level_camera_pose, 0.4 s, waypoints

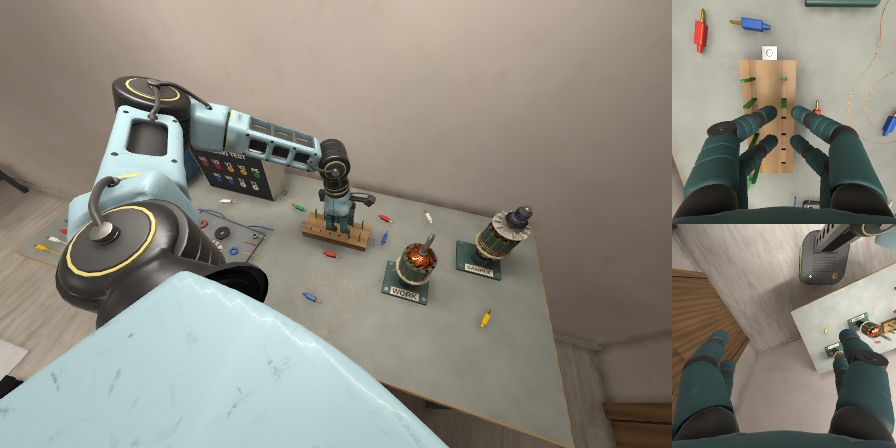R 435 60 -170, 0 100 0, -74 0 67, 112, tips 19 -66 131, 19 66 131, -19 66 131, -19 -66 131. L 18 561 405, 11 99 -4, -30 0 -95, 14, tips 19 15 131, 19 -15 131, -19 -15 131, -19 15 131. Base. Head 42 54. Camera 649, 0 81 59, 100 0 0
R609515208500600500426500567112t500500500i500500500m500500500r500500500 L504640351511599496470500405014t500500500i500500500m500500500r500500500 B500500500 E500500

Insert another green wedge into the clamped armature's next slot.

L505644351511599497470500405014t500501500i500499500 E499500
